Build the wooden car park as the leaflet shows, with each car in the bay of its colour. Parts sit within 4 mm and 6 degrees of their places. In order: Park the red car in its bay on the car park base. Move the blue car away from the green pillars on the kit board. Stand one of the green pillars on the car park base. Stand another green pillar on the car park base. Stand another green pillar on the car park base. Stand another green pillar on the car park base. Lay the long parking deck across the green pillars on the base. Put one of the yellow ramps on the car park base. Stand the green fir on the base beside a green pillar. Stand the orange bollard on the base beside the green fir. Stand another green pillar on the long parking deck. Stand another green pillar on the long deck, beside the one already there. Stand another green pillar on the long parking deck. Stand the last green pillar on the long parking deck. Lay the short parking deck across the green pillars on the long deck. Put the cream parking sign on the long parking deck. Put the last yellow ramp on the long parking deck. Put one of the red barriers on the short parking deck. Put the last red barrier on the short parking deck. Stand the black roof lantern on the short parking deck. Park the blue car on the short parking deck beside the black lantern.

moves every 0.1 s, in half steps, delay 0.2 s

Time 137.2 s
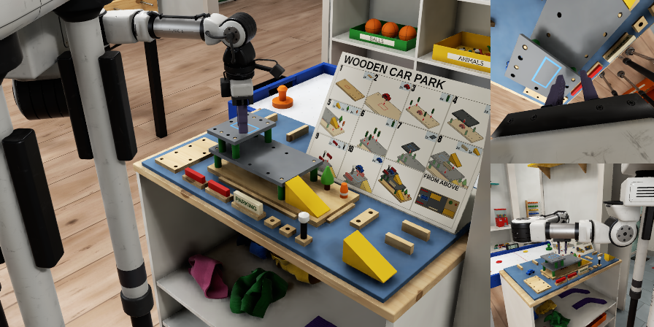C529 R495650562499600500504500400030e409593590

R502516451500538500500
R502516451500538500500
R502514451500538500500
R502514451498538500500
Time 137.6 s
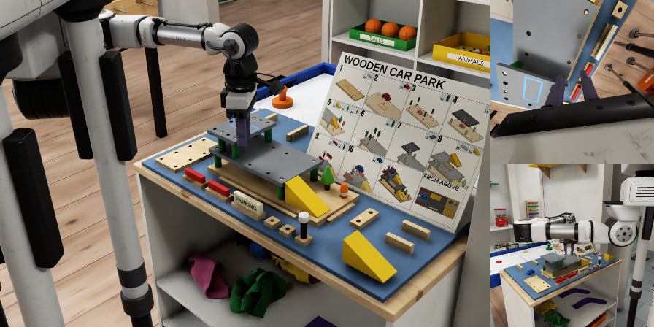C529 R495653552499600500476500403030e414595590

R502516451498538500500e530506496
R502518451500538500500e532504496
R502522453500538500500e532504496
R501526458500538500500
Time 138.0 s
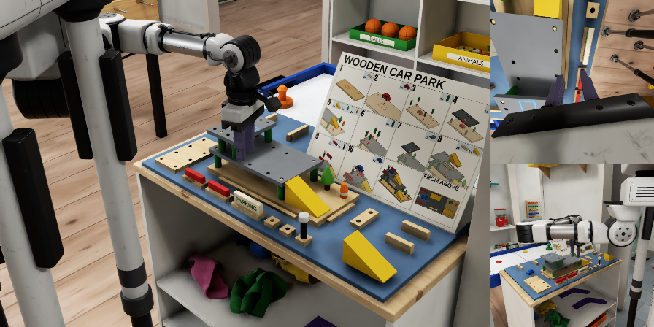C529 R496655543499600499453499412030e420597590

R502534466500532500500
R502548469500518498500
R501558476
R500554486
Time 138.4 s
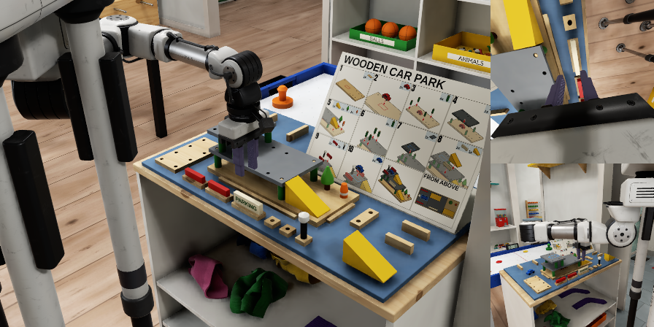C529 R496661533499600500429499429030e426599589

R500542496
R500522500
hold
hold
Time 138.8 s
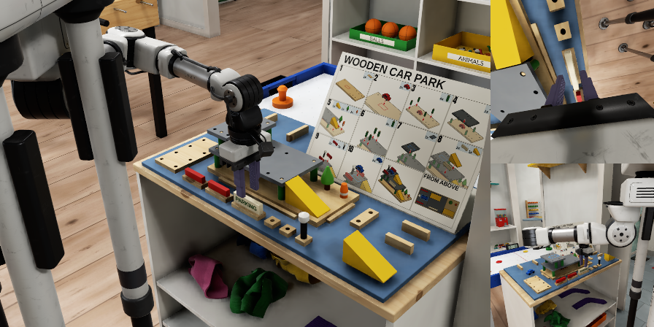C529 R496672530500600500427500431030e428605588

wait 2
R498512500
R498526500500500502500
R498532500e502512498
R500530500e502510498
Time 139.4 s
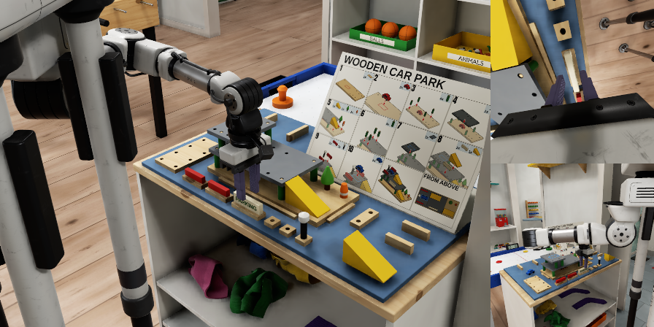C529 R496674530500600500427500431030e428606588

R500520500e502506498
hold
hold
R500498500500500500470
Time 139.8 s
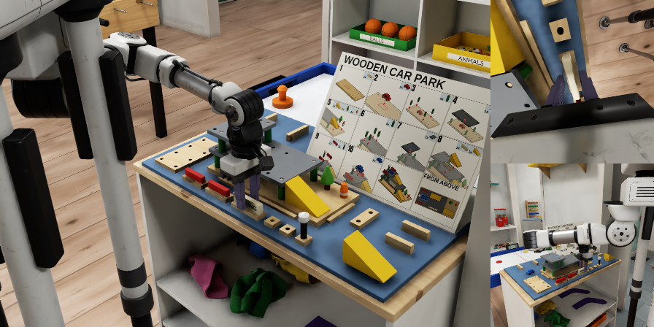C529 R496680530499600500427499431030e428608587

hold
hold
hold
hold
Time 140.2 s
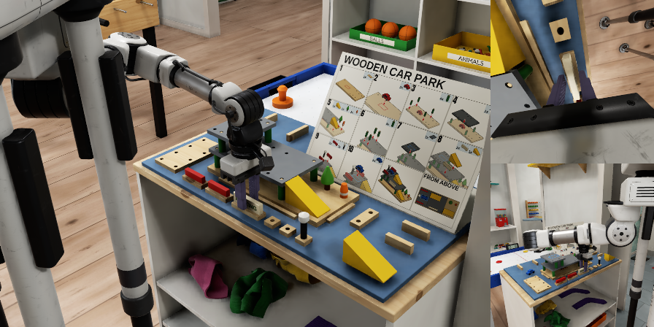C529 R496680530499600500427499431019e428608587

hold
R500498500
R500486500
R500468502
R503448510
